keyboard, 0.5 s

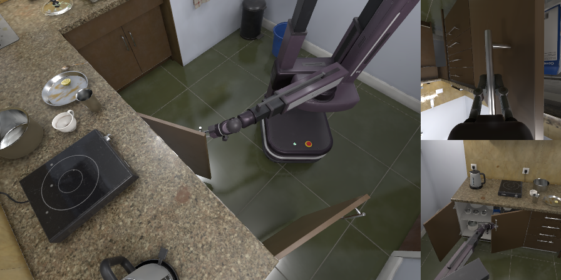R -93 954 513, -89 46 -5, 5 0 -100, 11. Camera 1171, -4 89 46, 100 4 0

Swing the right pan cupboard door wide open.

> z17
